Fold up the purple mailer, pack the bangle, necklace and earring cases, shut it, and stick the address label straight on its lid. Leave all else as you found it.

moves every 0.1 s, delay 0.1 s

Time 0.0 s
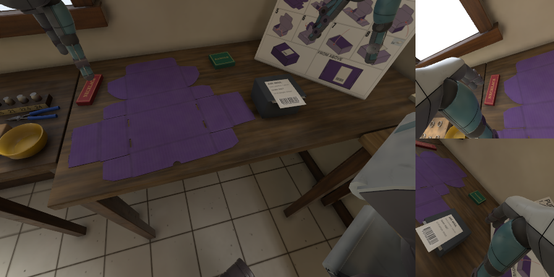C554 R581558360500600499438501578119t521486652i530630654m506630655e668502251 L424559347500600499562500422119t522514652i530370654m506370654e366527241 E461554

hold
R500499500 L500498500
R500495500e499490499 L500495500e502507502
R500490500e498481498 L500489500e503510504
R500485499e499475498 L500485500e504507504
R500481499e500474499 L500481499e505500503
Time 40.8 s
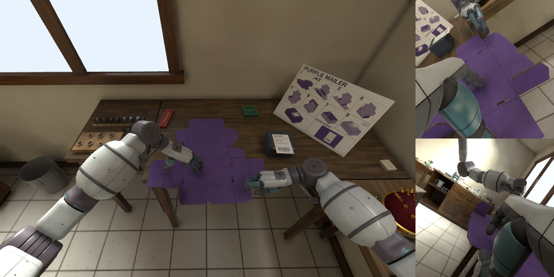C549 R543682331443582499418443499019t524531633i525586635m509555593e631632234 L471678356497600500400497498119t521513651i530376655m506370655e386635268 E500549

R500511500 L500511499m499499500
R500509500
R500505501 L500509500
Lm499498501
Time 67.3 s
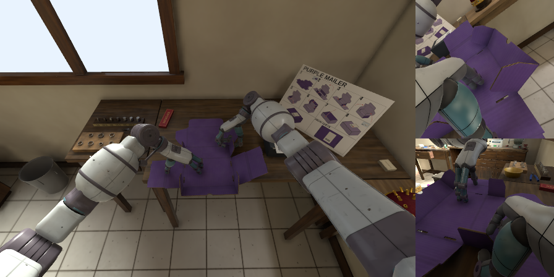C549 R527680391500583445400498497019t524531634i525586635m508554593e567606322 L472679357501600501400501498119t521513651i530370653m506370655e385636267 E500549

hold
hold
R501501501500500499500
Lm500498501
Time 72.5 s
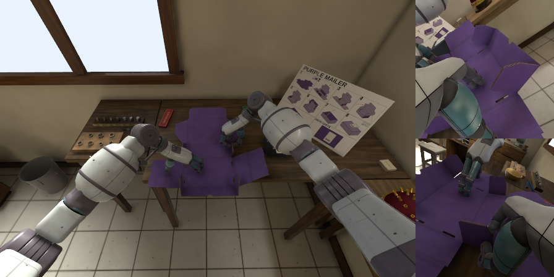C549 R528674387501600490400501497000t525546633i528564635m509556579e601624295 L472679357501600501400501498119t521514651i530370653m507368654e385636267 E500549

R500489479529500502500
R500493479529500502500 Lm498504502
R499496480527499502500
R499498480526499502500 Lm497505502
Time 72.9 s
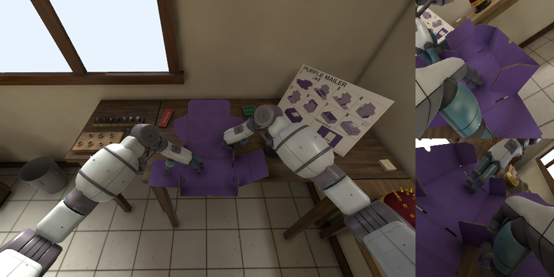C549 R528671381500595530400501497000t525546633i528564635m509556579e614630274 L472679357501600501400501499119t521514651i530370653m507367654e385636267 E500549

R498499483522499502500
R498501485519499501500 Lm497506502
R498502489514500501500 Lm496506502
R498502491509500500500
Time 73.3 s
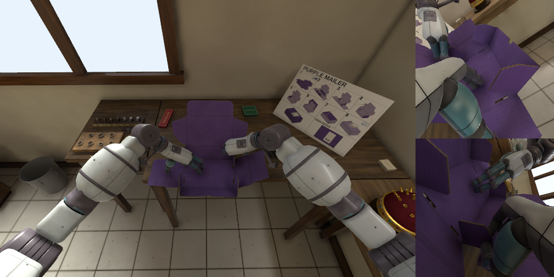C549 R528670376498583556400500497000t525545633i528564635m509556579e620634259 L472679357501600501400501499119t521514651i530370653m507368654e385636268 E500549

R498502495505500500500 Lm496507502
hold
hold
Lm496508502
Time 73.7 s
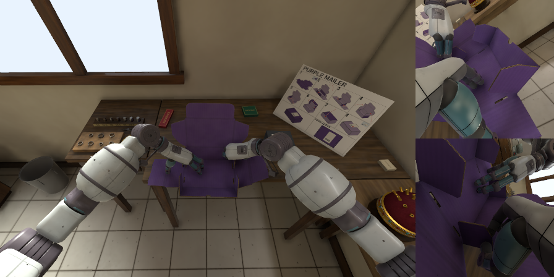C549 R528670375498579562400500497000t524545633i528564635m509556579e621634256 L472679357501600501400501499119t521514651i530370653m507368654e385636268 E500549

hold
Lm496508503
hold
Lm496509503
hold
hold
hold
Lm496509502
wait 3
R498502497 Lm496509501
R498503495
R497504493
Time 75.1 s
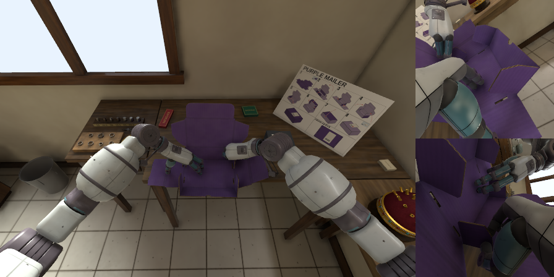C549 R528670374498578562400500497000t524545633i528564635m509556579e621634256 L472679357501600501400501500119t521514651i530370653m505370654e386636268 E500549

R498504492 Lm498508502
R498504492
R498504494 Lm499507502
Lm500506502
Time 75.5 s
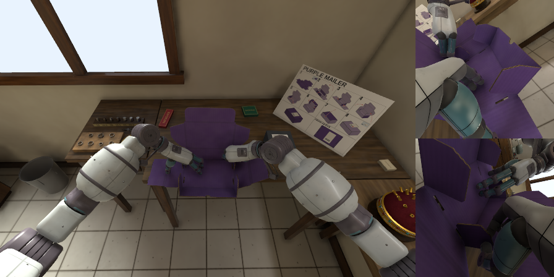C549 R528670372498578562400500497000t524545633i528564635m509556579e622634254 L472679357501600501400501499119t521514651i530370653m504371654e386636268 E500549

R498504498
hold
Lm500506502
hold
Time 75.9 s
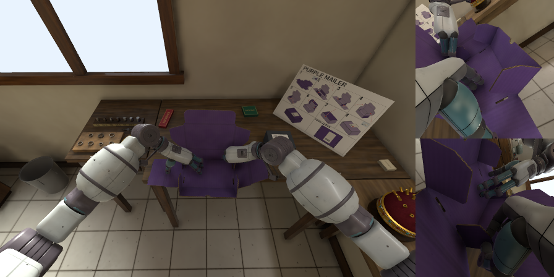C549 R528670372498578562400500497000t524545633i528564635m509556579e622634254 L472679357501600501400501499119t521513651i530370653m504371654e386636267 E500549

R498503499 Lm501505502
hold
L498506500t500492502i500507502
L500498500499501505500t500488502i500510502m501507501
L502487500499503505500t500486501i500512501m501510500
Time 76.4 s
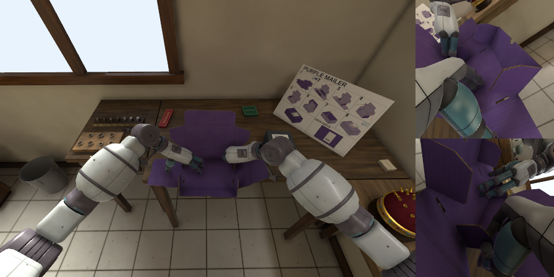C549 R528670371498578562400500497000t524545633i528564635m509556579e622634253 L472678357500600501400500499113t521508653i530376655m505372655e385636268 E500549

L503475500499504504500t500487500i500511500m501511500
L502466500499503502500t500489500i500510500m500509500
L498461496t500489500i500510500m500510500e495491509
L493457493499500500500t500489500i500511500m500511500e491491505
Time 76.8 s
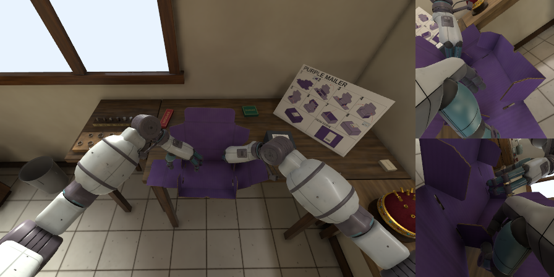C549 R528670371498579562400500497000t524545633i528564635m509556579e622634253 L472666356497600500400497502084t521492653i530390655m506385655e384632272 E500549

L490457491496496495500t500489500i500510500m500511500
L490463489492492490500t500489500i500510500m500511500
L494479490488488484500t500491500i500510500m500511500
L497494491485486482500t500492500i500511500m500511500
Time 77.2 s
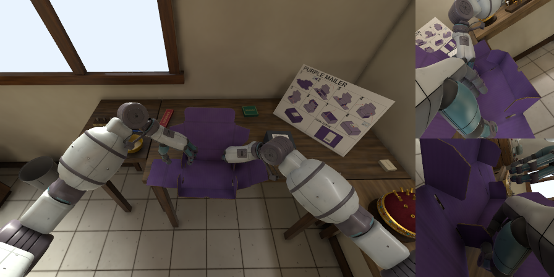C549 R528670371498579562400500497000t524545633i528564635m509556579e622634253 L470651352509599492401509493058t521479653i530402655m506399655e380631269 E500549

L499505491484485480500t500492500i500512500m500511500
L499506491485484480500t500492500i500512500m500512500
L500508491485484480500t500491500i500506500m500512500
L500508491485484480500t500498500i500505500m500506500
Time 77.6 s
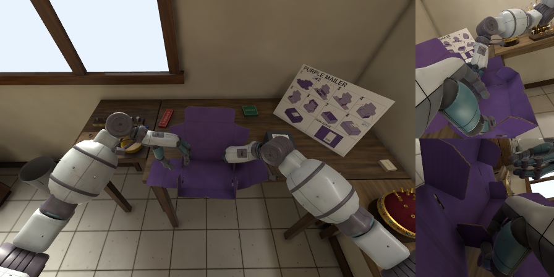C549 R528670371498579562400500497000t524545633i528564635m509556579e622634253 L470651348535591479408528471038t521471653i530415655m506412655e381636259 E500549

L500508490485484480500t500497500m500504500
L500508490485484480500t500497499i500505499m500502499
L500508489485485480500t501486497i500510497m500506498
L500509489486485480500t500499500i500499500m500501500
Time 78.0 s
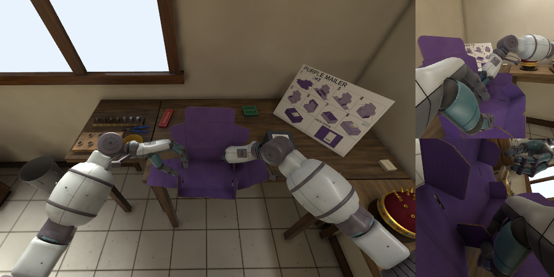C549 R528670371498579562400500497000t524545633i528564635m509556579e622634253 L472653343566570472430543443024t522465652i530422654m506419654e387645240 E500549

L501509489486484481500t500497500i500501500m500501500
L502509488485484481500t499505502i500494502m500498501
L502509488485484480500t500503501
L501509488486485480500i500497500
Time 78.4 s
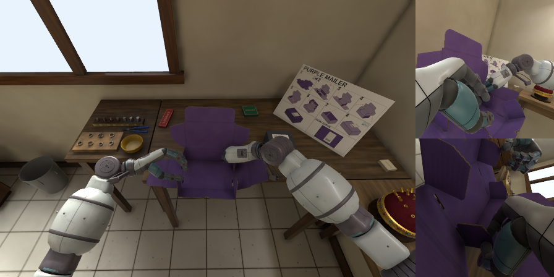C549 R528670371498579562400500497000t524545633i528564635m509556579e622634253 L473655339587543478457545421025t521465653i530419655m506419654e396652222 E500549

L502509487486485481500
L503508488486485481500
L503508489487486482500
L503509491489488485500
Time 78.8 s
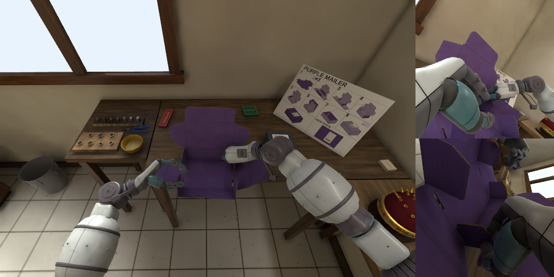C549 R528670371498579562400500497000t524545633i528564635m509556579e622634253 L474657335598516491486536408027t521466653i530418654m506419655e410656205 E500549

L503513497492492490500
L502516504495495494500
L500512506498498497500
hold
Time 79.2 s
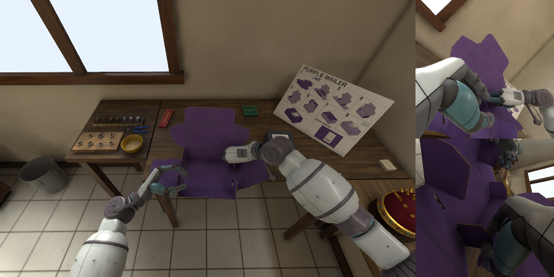C549 R528670371498579562400500497000t524545633i528564635m509556579e622634253 L475661335600505499497529404027t521466653i530418654m506419655e418657200 E500549

hold
hold
hold
hold
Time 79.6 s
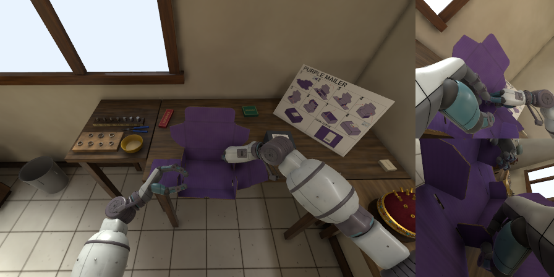C549 R528670371498579562400500497000t524545633i528564635m509556579e622634253 L475661335600505498497529404027t521466653i530418654m506419655e418657201 E500549

L499504500500501500500
L498506500
L499505503500501500500
L500502506
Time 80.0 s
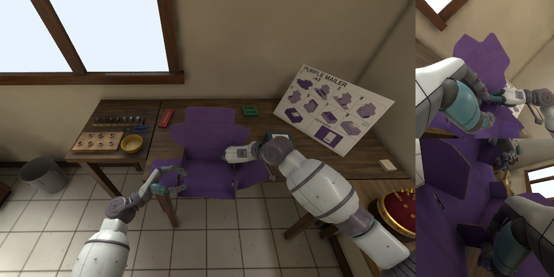C549 R528670371498579562400500497000t524545633i528564635m509556579e622634253 L475663336600505498496529404028t523466654i530418654m506419655e418658201 E500549

L501499511
L502497515t497499499
L502496519t496499499
L502497521t495499499
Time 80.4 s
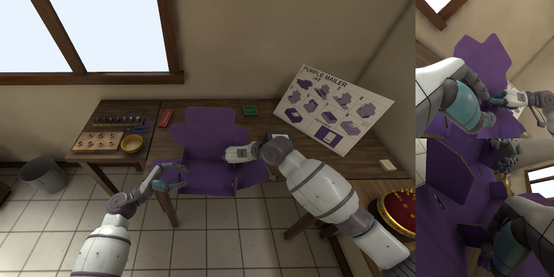C549 R528670371498579562400500497000t524545633i528564635m509556579e622634254 L475661341600505497496529404028t524467653i530418654m506419655e417658207 E500549

L502498521
L502500521t494499500
L502502518
L502503515t494498500
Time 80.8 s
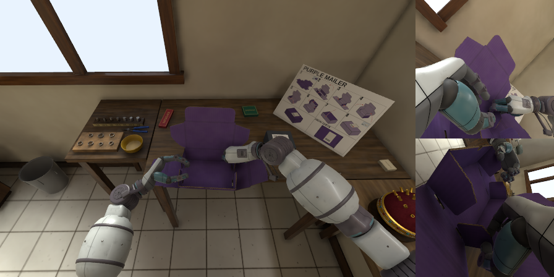C549 R528670371498579562400500497000t524545633i528564635m509556579e622634253 L476660348600505497496529404028t523466653i530418654m506419655e417659212 E500549

L502503509
Lt494499499
hold
hold
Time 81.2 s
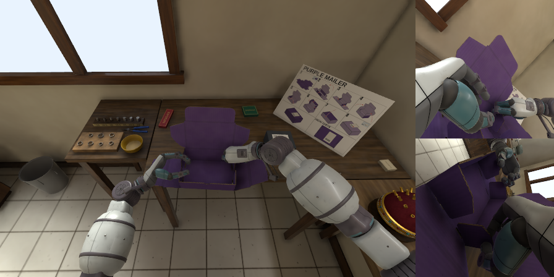C549 R528670371498579562400500497000t524545633i528564635m509556579e622634253 L476661351600505497496529404026t521464653i530418654m506419655e418659216 E500549

L500503500500501500500
L500504500t495501500
R499504499 L500504501
R499505497 L500504503t495502500
R499505495 L500504504t495503500
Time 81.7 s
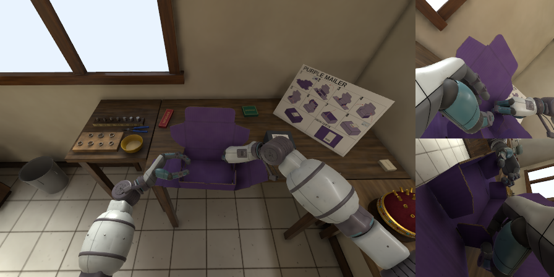C549 R528670371498579562400500497000t524545633i528564635m509556579e622634253 L476661351600506496495528404025t522464653i530418654m506419655e417659217 E500549

R499506495 L500505505
R499506496 L500505504t495504500
R499506496 L501504504t494504500
L501505503497500499500
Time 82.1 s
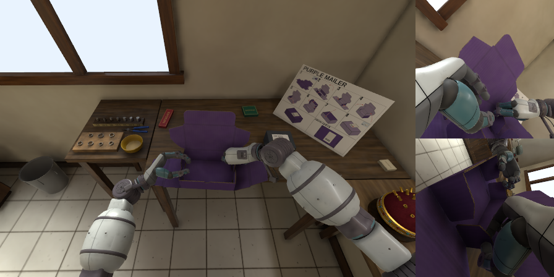C549 R528670369498578562400500497000t524545633i528564635m509556579e623635252 L476662352600506496495528404026t523464653i530418654m506419655e417659218 E500549

L500506502494500499500t493504500
L499507501492500500500t493504500
L500507501492500500500
L500506501495500500500t492505500
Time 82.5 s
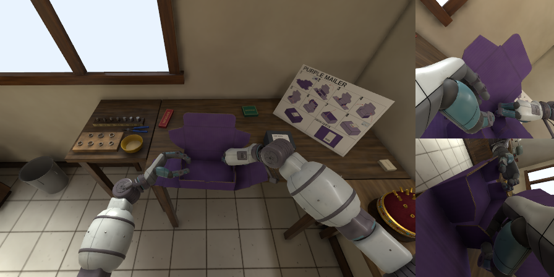C549 R528671369498578562400500497000t524545633i528564635m509556579e623635252 L476662353600506495494519402026t523465653i530418654m506419655e413658218 E500549

hold
Lm499499500
hold
hold
R499507501t502507497i501494496 Lm499499500
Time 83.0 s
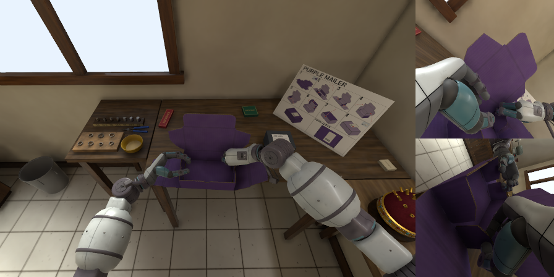C549 R527671369498578562400500497000t524545633i528564635m509556579e623635252 L476663353600506495495516401028t522466653i530418654m506419654e412658218 E500549

Rt500500499i500499500 Lm498499500
R499506501t500499500i500501500 Lt492503499
hold
Rt501499500i500501500
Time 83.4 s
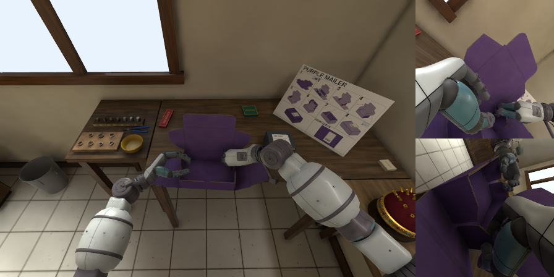C549 R527672369498579562400500497000t524544632i528565635m509556579e623635252 L476662353600506496495516402028t522466653i530418654m506418654e412658218 E500549

Ri500501500 Lt492503500
Rt500495500i499506500m500500501 Lm499499500
Rt500490501i498514500m500499506
Rm500498509 Lt492502500
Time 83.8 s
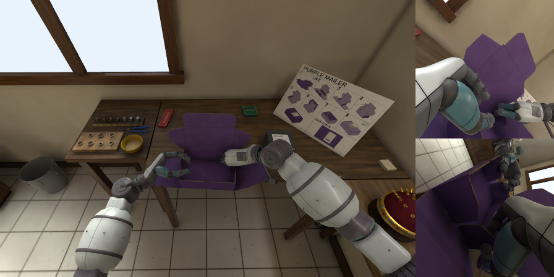C549 R527672369498579562400500497004t524539633i527571635m509556581e622635252 L476662353600506496495517402029t521467653i530418654m505418654e412658218 E500549

Rt500495501i499508500m500498509 L501507500
Rt500501500m500500507 Lt492501499
Rm500500505 Lt493501499
Rt500503500 Lm500499501
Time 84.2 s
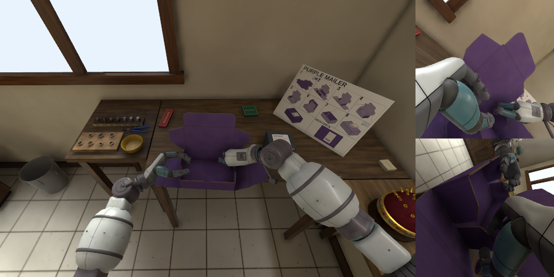C549 R527672369498579562400500497011t524536633i526579635m509554591e622635252 L476662353600506496495517402028t521466653i530418654m505418654e413658218 E500549

hold
Lm500500501
Rt500501500
Rm499500501 Lm499501500
hold
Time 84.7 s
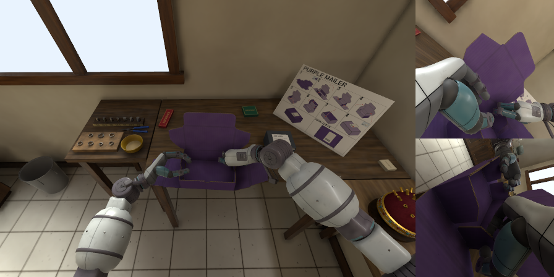C549 R527672369498579562400500497008t524538633i526579635m508554593e622635252 L476662353600506496495517402028t521466653i530418654m506417655e413658218 E500549

R500495499 Lm499501499
R500486496e502499499 Lt494503500
R503474492499500501500e507495498 Lm499501499
R507466486496502503500e513491496
R519464481492505507500e522485489
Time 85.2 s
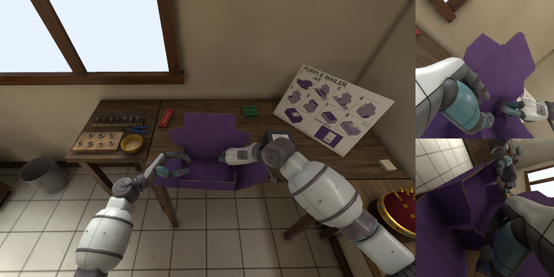C549 R528665366498579561400499497008t524538633i526579635m508554593e625633251 L477662353600506495494517402027t521466653i530418654m506418654e413658218 E500549

R533470473486508512500e531479477
R545475469481510516500e538473467
R550477467479511518500e540469462
R549479469480512517500e537468461
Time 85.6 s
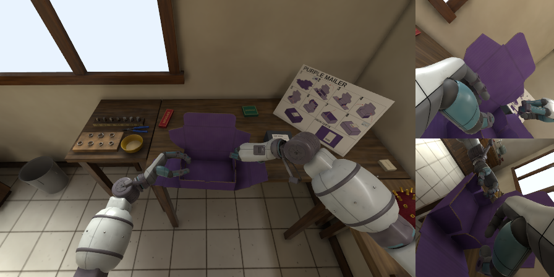C549 R541653355489589545402483510008t524538633i526579635m508554593e639623239 L476662353600506496495517402027t521466653i530418654m506418654e413658219 E500549

R545481470481511516500e532469462
R538483475484509514500
R530487480487507511500
R520492488491505507500 Lt494503500
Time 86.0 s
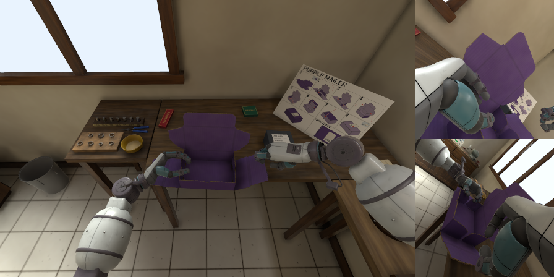C549 R557645342475593526410468529008t524538633i526579635m508554593e650612225 L476662353600506495495517402027t521466653i530418654m506418654e413658219 E500549

R510497495 Lm498500500
R503501500498501501500
hold
Lt495502500m499500501
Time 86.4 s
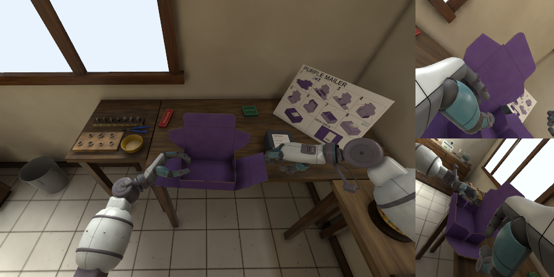C549 R561643339472594521413466534008t524538633i526579635m508554593e651610223 L476662353600506495494517402028t521466653i530418654m505418654e413658218 E500549

hold
Rt500499502i499502503
Rt500490511i497513514
Rt501471519i496532519 Lt495502499
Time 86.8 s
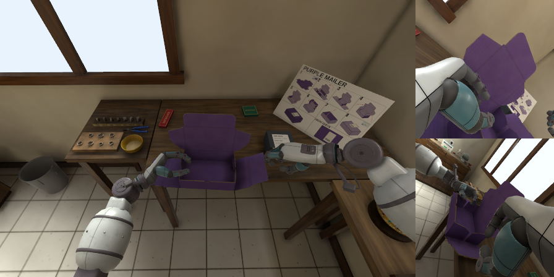C549 R561643339472594521413466534009t524537634i526580637m508554593e651610223 L476662353600506496495517402028t521466654i530418654m505418655e413658218 E500549

Rt499459517i496543513
Rt500464509i499536503
Rt498476500 Lm500499499
Rt498489499
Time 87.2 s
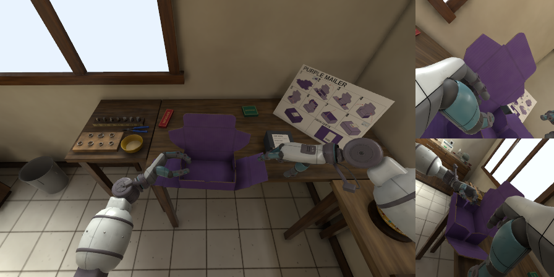C549 R561643339472594521413466534075t524495654i521626653m508554593e651610223 L476662353600506496495517402027t521465653i530418654m505419655e413658218 E500549

Rt498493499
Lt494504500
hold
Rt500499500
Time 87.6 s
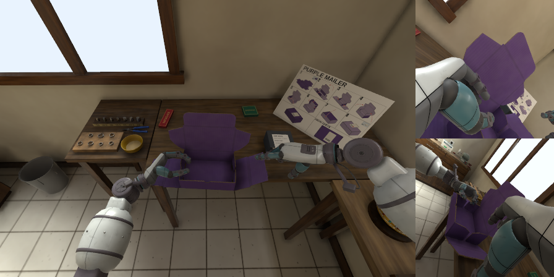C549 R561643339472594521413466534084t522487652i522629653m508554593e651610223 L476662353600506496495517402027t522465653i530418654m506418654e413658218 E500549

hold
hold
Lt494504501
R502502501t500509502i500490502 Lm499500501
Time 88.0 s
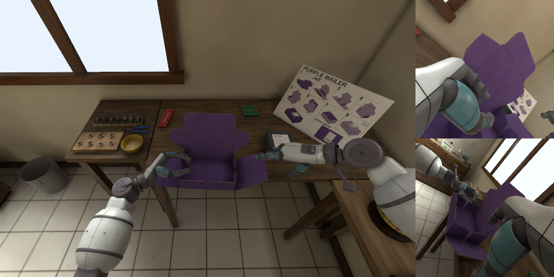C549 R561643339472594521413466534085t522486652i522629653m508554593e651610223 L476662353600506495495517402028t522466653i530418654m506418654e413658218 E500549

R505505502501500502500t500513502i500486502
R509509503501500503500t500515501i500484501
R511511504501499504500t499512500i499488500
R513512504501499503500t499510499i499489500 Lt494502499
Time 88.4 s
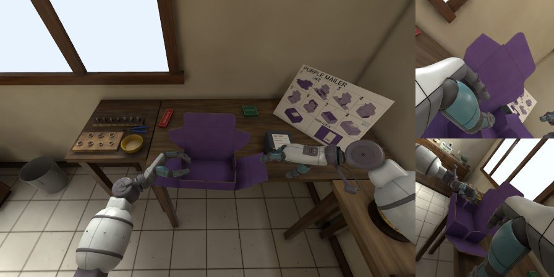C549 R563645340469593522413463534063t522500654i522614654m508554593e650611222 L476662353600506496495517402029t521467654i530418654m506418655e413658218 E500549

R514513504502500504500t500509500i500494500
R515514505502500504500t500506500i500494500 Lt494502499
R516516505502500505500t500505500i500496500
R515517505502499505500t500504500 Lm498501499
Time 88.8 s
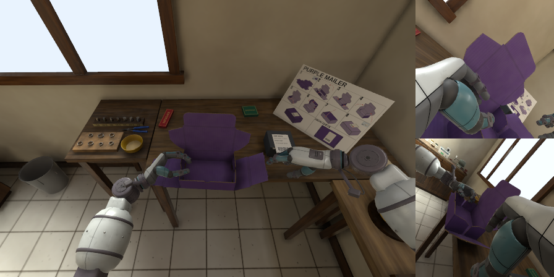C549 R570651342463589525416456532048t521510653i521604654m508554593e646616218 L476662353600506496495517402028t522466653i530418654m506418655e413658218 E500549

R514518504501500504500t500502500i500497500
R511517502501500503500t500508500i501491500m501500497
R509517501501500502500t500501500i500499500m501500500 Lm499500500
R506516501501500502500i500502500 Lt494502500
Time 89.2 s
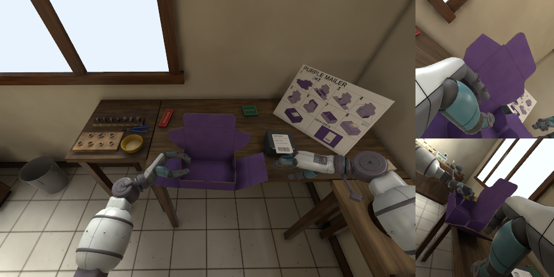C549 R574658342458587526418451531039t521516653i522597654m509554591e642621215 L476662353600506496495517402027t521466653i530418654m505419654e413658218 E500549

R505514501501500502500
R504513501 Lm499499500
R504511500500500501500
R503508501 Lm500499500
